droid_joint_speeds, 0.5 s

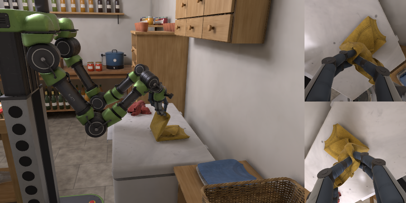R joints -11 23 110 24 -87 151, 621 -70 1026, 18 7 -98, -67 -72 -17, 0, tips 0 -13 145, 12 3 147, -12 6 147. L joints -14 22 112 19 -87 155, 611 52 1027, 19 -5 -98, 71 -69 17, 0, tips 0 5 143, 12 -8 147, -12 -11 142. Torso joints 617. Base. Camera 389 -1193 1484, 14 94 -32, 99 -15 1

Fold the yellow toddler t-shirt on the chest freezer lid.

[0.03, 0.27, -0.61, 0.05, 0.08, -0.05, 1.00, 0.000, 0.000, 0.000, 0.000, 0.000, 0.000, 0.000, 0.000, 0.000, 0.08, 0.26, -0.58, 0.10, 0.08, -0.06, 1.00, 0.000, 0.000, 0.000, 0.000, 0.000, 0.000, 0.000, 0.000, 0.000, 0.000, 0.000, 0.000, 0.000]
